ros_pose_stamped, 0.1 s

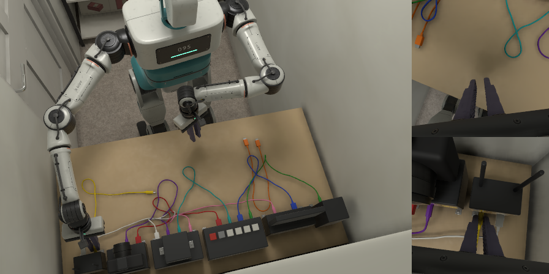R 636 -524 869, 32 -5 -94, -16 -99 0, 11. L 368 -33 895, 22 7 -97, 36 -93 1, 18. Base. Camera 867 -264 2255, -33 18 -93, 37 93 5
right_pose: {position: {x: 0.6363, y: -0.5243, z: 0.8692}, orientation: {x: 0.983, y: -0.077, z: 0.166, w: 0.012}}
right_gripper: {position: 0.0107}
left_pose: {position: {x: 0.3683, y: -0.0332, z: 0.8948}, orientation: {x: -0.976, y: -0.184, z: -0.114, w: 0.016}}
left_gripper: {position: 0.0179}
base: {forward: 0.0000, left: 0.0000, turn_left: 0.000}

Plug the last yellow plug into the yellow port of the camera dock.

right_pose: {position: {x: 0.6458, y: -0.5256, z: 0.8692}, orientation: {x: 0.983, y: -0.077, z: 0.167, w: 0.013}}
right_gripper: {position: 0.0000}
left_pose: {position: {x: 0.3688, y: -0.0334, z: 0.8944}, orientation: {x: -0.976, y: -0.183, z: -0.114, w: 0.017}}
